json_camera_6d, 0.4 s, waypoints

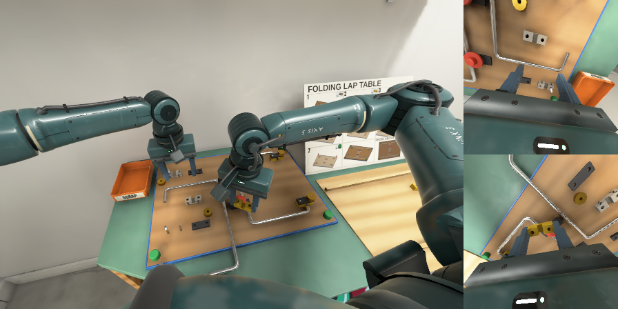R 30 122 449, 1 76 65, -92 -24 30, 47. L -151 56 522, 1 75 66, -97 15 -17, 66. Base. Head -19 41. Camera 469, 0 -75 -66
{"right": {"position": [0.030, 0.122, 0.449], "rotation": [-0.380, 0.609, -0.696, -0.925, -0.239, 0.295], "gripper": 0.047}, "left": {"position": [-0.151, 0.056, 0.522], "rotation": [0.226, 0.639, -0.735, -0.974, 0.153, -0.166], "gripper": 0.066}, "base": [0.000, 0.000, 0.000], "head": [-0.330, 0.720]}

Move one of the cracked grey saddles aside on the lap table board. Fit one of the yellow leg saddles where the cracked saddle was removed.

{"right": {"position": [-0.091, 0.134, 0.425], "rotation": [0.032, 0.657, -0.754, -0.999, 0.025, -0.021], "gripper": 0.041}, "left": {"position": [-0.190, 0.007, 0.546], "rotation": [0.226, 0.641, -0.734, -0.974, 0.153, -0.166], "gripper": 0.066}, "base": [0.000, 0.000, 0.000], "head": [-0.330, 0.720]}
